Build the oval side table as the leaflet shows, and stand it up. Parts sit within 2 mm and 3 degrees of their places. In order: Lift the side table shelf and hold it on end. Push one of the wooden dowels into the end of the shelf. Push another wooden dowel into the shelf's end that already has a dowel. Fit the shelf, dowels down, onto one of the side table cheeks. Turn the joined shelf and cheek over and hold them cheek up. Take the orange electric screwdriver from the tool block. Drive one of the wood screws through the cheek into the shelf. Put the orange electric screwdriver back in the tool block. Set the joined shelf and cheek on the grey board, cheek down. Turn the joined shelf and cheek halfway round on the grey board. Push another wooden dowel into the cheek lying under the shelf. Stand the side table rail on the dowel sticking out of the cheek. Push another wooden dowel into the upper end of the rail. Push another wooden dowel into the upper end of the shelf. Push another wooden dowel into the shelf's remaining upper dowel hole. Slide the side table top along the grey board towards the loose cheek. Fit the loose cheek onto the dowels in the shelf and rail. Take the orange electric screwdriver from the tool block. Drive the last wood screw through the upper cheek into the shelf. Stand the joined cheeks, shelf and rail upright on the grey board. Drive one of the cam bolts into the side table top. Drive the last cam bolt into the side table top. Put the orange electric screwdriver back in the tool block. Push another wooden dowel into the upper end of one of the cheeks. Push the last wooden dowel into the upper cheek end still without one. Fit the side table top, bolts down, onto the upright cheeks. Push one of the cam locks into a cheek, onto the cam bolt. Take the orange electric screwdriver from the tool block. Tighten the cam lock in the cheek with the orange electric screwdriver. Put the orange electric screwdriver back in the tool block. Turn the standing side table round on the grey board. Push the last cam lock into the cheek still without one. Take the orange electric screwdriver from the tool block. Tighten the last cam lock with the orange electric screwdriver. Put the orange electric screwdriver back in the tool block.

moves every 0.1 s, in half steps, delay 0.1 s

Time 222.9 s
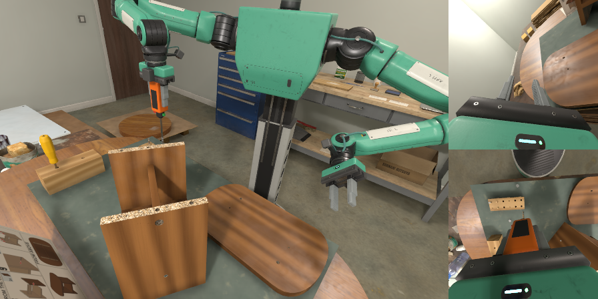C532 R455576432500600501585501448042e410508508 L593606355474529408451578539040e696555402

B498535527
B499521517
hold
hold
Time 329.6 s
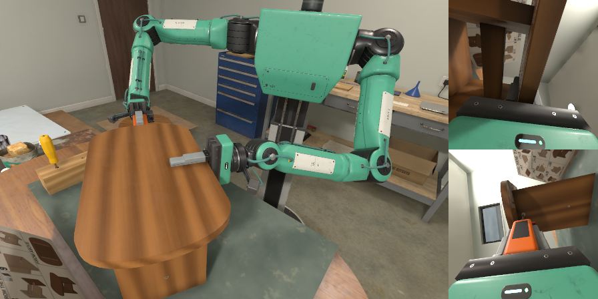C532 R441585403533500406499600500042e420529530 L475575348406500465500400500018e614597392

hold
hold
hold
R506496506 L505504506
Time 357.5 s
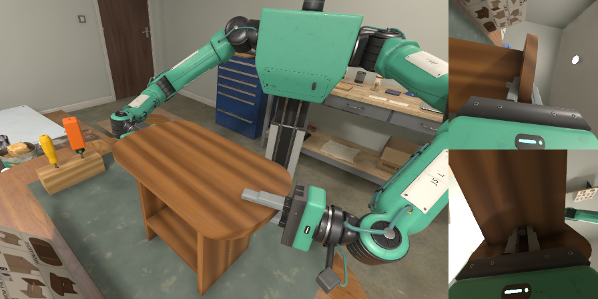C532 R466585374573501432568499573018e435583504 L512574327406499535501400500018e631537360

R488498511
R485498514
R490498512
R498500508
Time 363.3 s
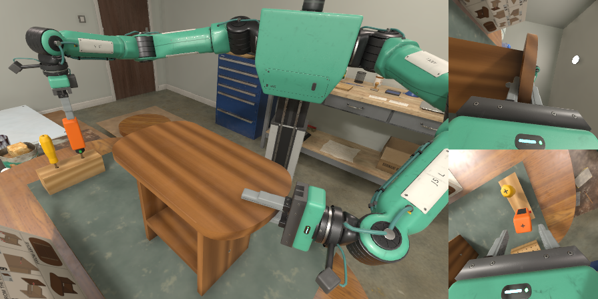C532 R376585427500600500444500583066e419543509 L512574327406499535501400500018e630536360

R501516498
R497538497498502499500
R497556497498504499500
R500566500
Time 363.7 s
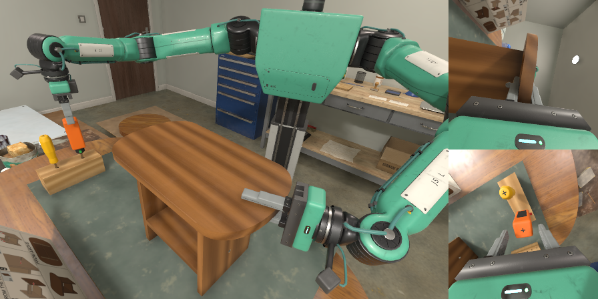C532 R375593427500600500445500583066e419545509 L512574327406499535501400500018e630536360

R502570501
R502568501
R502556501
R502542501499500502460
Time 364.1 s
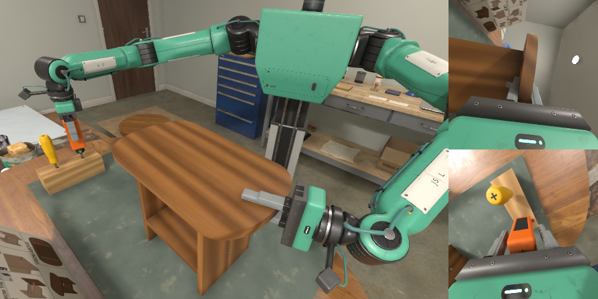C532 R375608427500600500445500584066e420550509 L512574327406499535501400500018e630536360

R503520499499500502460
R503504499500500500460
R503500499500500500460
R504496501500500500490
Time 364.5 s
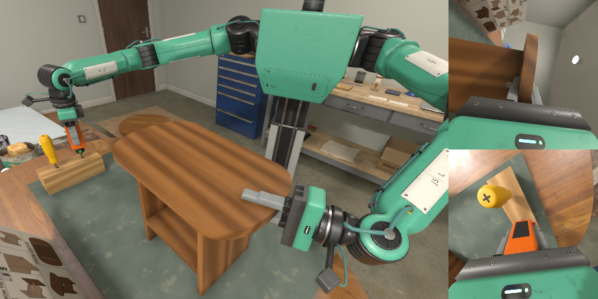C532 R375611427500600500445500584042e420551509 L512574327406499535501400500018e630536360

R502478501500500500490
R502450501500500500490
R504422501
R506408500498500499500
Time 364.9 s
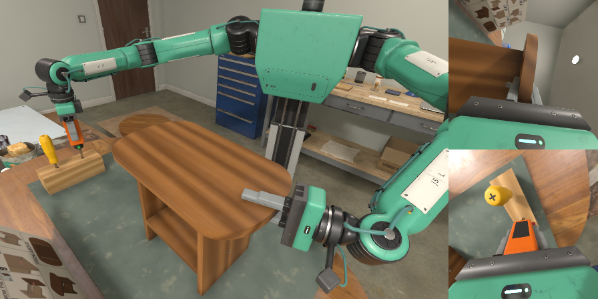C532 R375602427500600500445500584042e420548510 L512574327406499535501400500018e631536360

R523416495487496488500
R543432489473494473500
R559456485462492461500
R571474481456490454500
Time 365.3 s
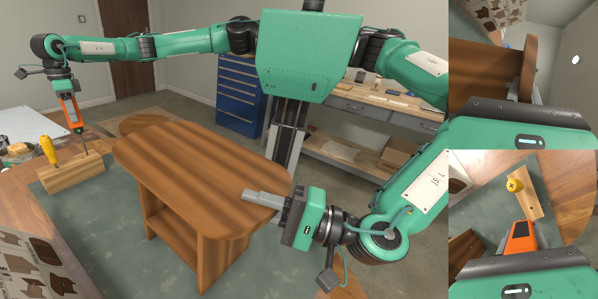C532 R385587424522595478444530577042e419544515 L512574327406499535501400500018e630536360

R576486478450490453500
R576492478448490452500
R576498480448490452500
R573500481448492454500
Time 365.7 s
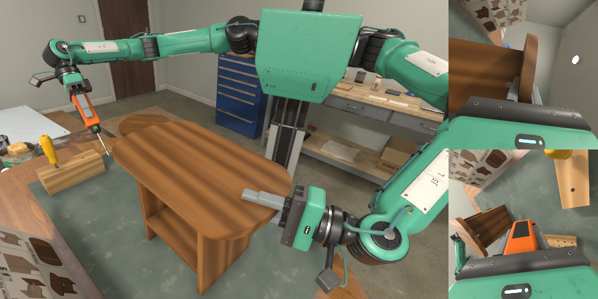C532 R399586420551572453456569557042e421546525 L512574327406499535501400500018e630536360

R573498483446494453500
R570496485445494455500
R573492481447496456500
R574488478450496459500
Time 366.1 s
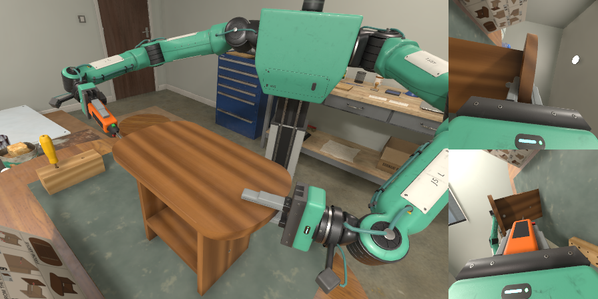C532 R414586416570527435482596521042e424555530 L512574327406499535501400500018e630536360

R574488467462498469500
R571492455476500482500
R571496449488500490500
R563496449495500496500
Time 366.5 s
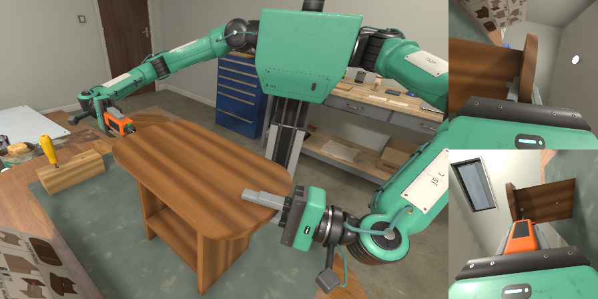C532 R431585405574501432499600501042e429568527 L512574327406499535501400500018e630536360

R551498458
R539500468
R522498484
R508498496
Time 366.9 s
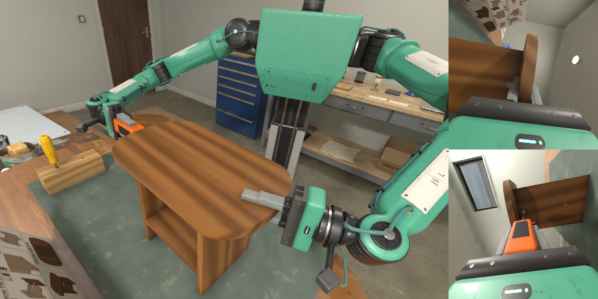C532 R438585399574501432499600500042e430571524 L512574327406499535501400500018e630536360

hold
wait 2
R502498494500502500500
R503498490499504497500
R510498488
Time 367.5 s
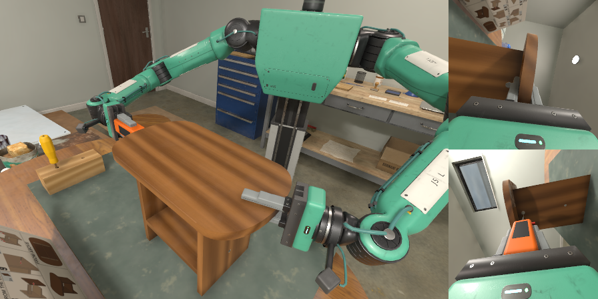C532 R438585398573501431499600500042e430572523 L512574327406499535501400500018e630536360

R514498488
R516498490
R513496492
R513496492
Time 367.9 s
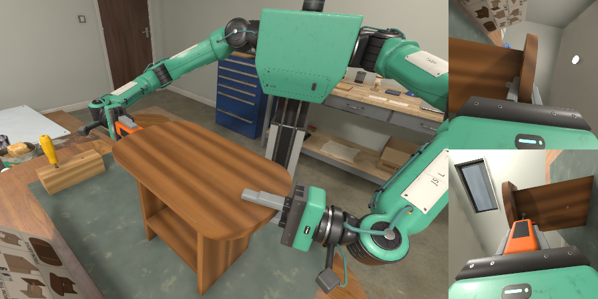C532 R440585396572500431500600500042e430573522 L512574327406499535501400500018e630536360

R514496490
R517496486
R519496485
R519498485
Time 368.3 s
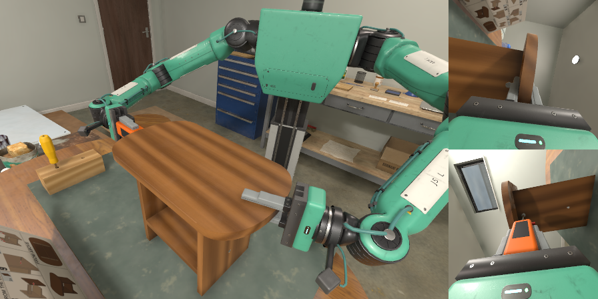C532 R440585395573500431500600500042e430574521 L512574327406499535501400500018e630537360

hold
hold
L498508508
hold
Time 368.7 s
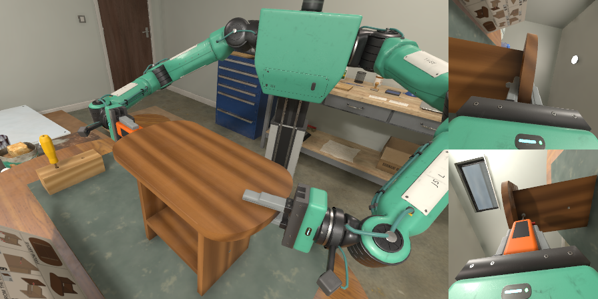C532 R441585395573499432499600498042e431574520 L512574327406498535502400499018e630537360

hold
hold
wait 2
R503500503
R485500520
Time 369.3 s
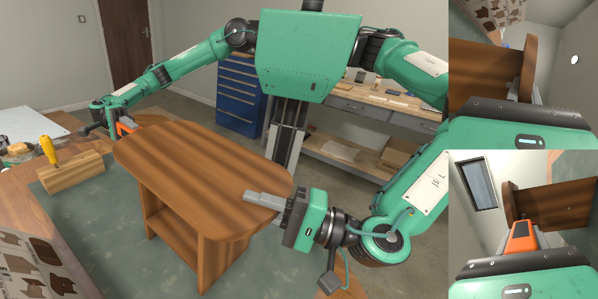C532 R440585396573500431500600499042e431574521 L512574327406499535501400500018e630536360

R463496538
R443496553
R434498561501500503500
R433498558506500506500 L504508501500500500532
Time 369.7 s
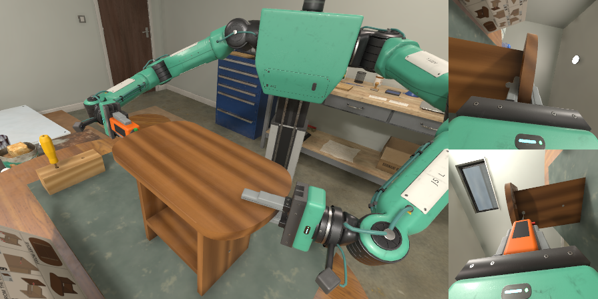C532 R429585406572501431499600500042e429569527 L512574327406499535501400500018e630536360

R432504550522500517500
R429506538537500529500 L506506502
R432504529545502537500 L520498496
R438504522548504540500 L539496489
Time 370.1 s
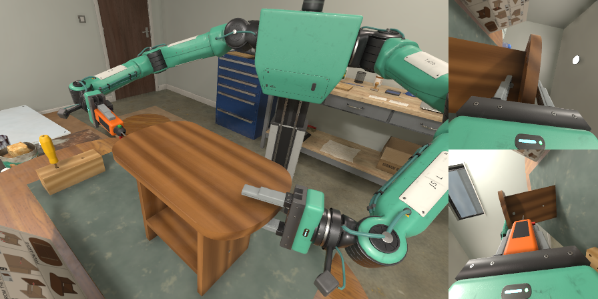C532 R413587414569531435480595524042e424554529 L513576327406499535501400500050e631537360

R439500520549504543500 L558496483
R435494519551506544500 L568498478
R433492520549506543500 L573500475
R433492520549506543500 L573500475e525496500
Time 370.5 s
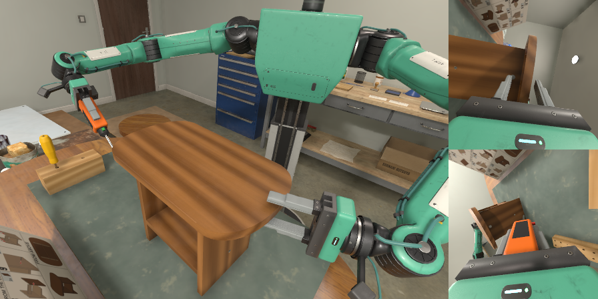C532 R398587419550573453455568557042e421546524 L526576322406499535501400500050e640537360

R432498522549508545500 L571498474
R434502523547508544500 L566498477
R436508522545508544500 L554500483
R439512520544508541500 L539500489
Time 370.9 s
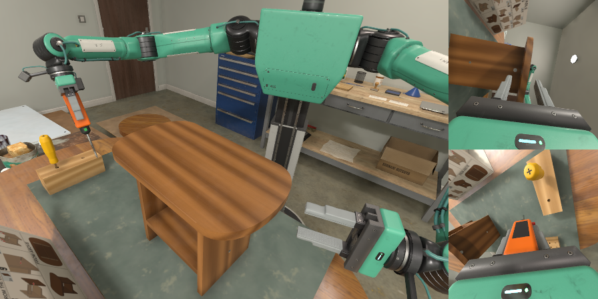C532 R382588423519596482443526578042e419544515 L540576317406499535501400500050e647535361

R453512516533506534500 L520498496
R469510511522502524500
R486504506511500512500
R501498503503500503500
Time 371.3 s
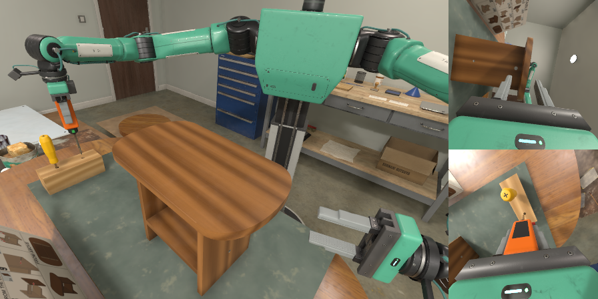C532 R374590426500600500443500582042e419544508 L542576316406499535501400500050e648536361

hold
L506498502
hold
hold
